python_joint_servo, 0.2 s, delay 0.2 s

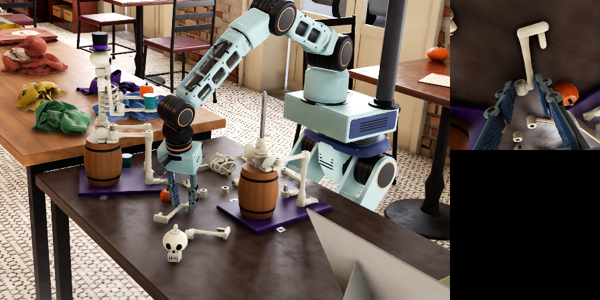R joints -19 61 -15 72 5 62 -28, 568 61 30, -22 -18 -96, 58 -81 2, 34. Torso joints 309. Base. Camera 1371 1296 741, -56 -75 -36, -81 59 4
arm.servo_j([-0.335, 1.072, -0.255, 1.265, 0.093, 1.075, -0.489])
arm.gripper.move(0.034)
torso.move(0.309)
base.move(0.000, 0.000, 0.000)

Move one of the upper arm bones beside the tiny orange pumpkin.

arm.servo_j([-0.347, 1.080, -0.278, 1.265, 0.118, 1.071, -0.503])
arm.gripper.move(0.033)
